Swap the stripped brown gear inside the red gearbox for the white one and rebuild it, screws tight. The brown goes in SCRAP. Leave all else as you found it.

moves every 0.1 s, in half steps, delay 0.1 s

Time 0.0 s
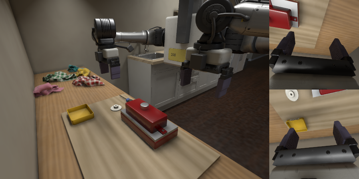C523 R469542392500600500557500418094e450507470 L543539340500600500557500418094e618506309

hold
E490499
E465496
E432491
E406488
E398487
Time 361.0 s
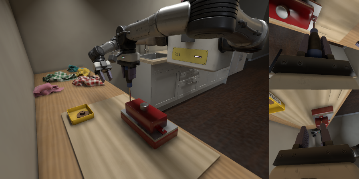C523 R456564436538575445583500556033e463521539 L489549401500600500416500554029e541490339

L500498500500376500500e502478505
L500500500500376500500
L500500500500374500500e502474508
L500500500500374500500
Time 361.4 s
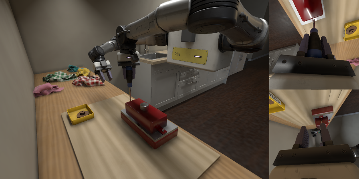C523 R456564436538575445583500556033e463521539 L489549401500600500405500469029e541486340

L500498500502376501500e502474508
L500498500500376500500
L502500501500374500500e503470511
L500500500500374500500
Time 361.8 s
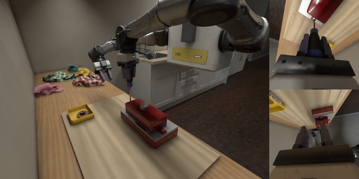C523 R456563436538575445583500556033e463521539 L489549401500600500463500407029e541481342

L500498500500376500500e505468512
L499498502500376500500
L499500502500376500500e502468517
L500500500500374500500
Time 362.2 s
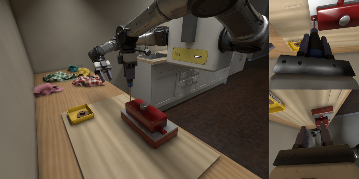C523 R456563436538575445583500556033e463521539 L489549401500600500548500412029e542475345

L500498500500374500500e505464521
L500500500500376500500
L499502502499376502500e503462527
L498504499499384502500
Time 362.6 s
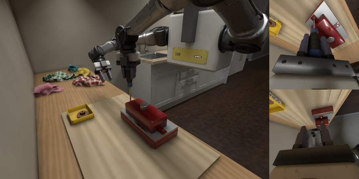C523 R456564436538575445583500556033e463522539 L489549401500600500598500482029e542468350

L500510500500424500500
L500514500500468500500
L500512500500494500500
hold
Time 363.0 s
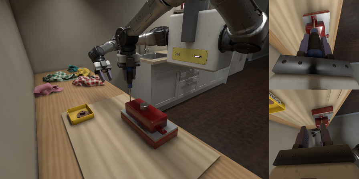C523 R456563436538575445583500556033e463521539 L489551401500600500596500527029e542466352

hold
hold
L500504500500550500500e499512490
L502506501500598500500
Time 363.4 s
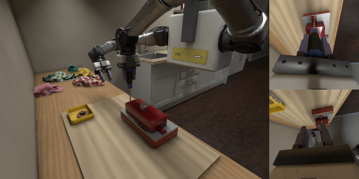C523 R456564436538575445583500556033e463521539 L489551401500600500599500516029e542467351

L503506499502624501500e498538471
L501506498502628501500
L501506498500628500500
L500506500500626500500e497536480
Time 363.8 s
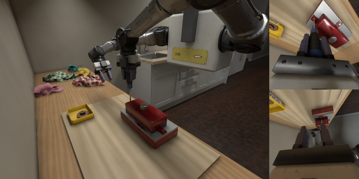C523 R456564436538575445583500556033e463521539 L489551401500600500576500435029e541474346

L501506498500628500500
L501506498500628500500e498532483
L501506498500628500500
L501506498500626500500e499528486
